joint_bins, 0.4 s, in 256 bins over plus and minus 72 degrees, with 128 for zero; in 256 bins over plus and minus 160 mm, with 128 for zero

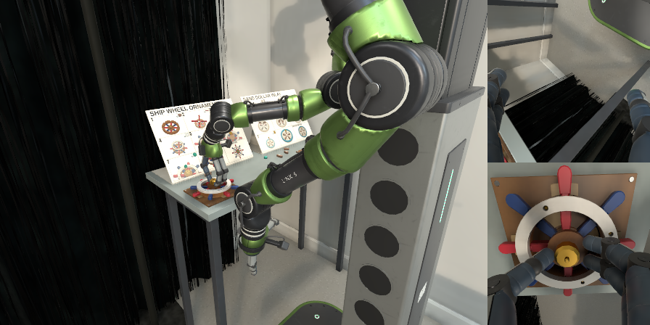R joints -47 10 75 -31 -59 -126, 447 103 846, -2 -1 -100, -100 -6 2, 30, tips 0 -24 145, 12 23 146, -12 23 146. L joints 2 -40 91 1 -43 -72, 177 138 738, 34 -60 -72, -17 71 -68, 126, tips 0 75 145, 12 -74 147, -12 -74 147. Torso joints 761. Base. Camera -269 586 1225, 71 -62 -35, -67 -74 -4

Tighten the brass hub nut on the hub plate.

132 126 131 149 138 90 62 128 128 128 128 128 128 128 128 128 128 128 128 128 128 128 255 128 128 128 128 128 128 128 128 128 128 128 128 128
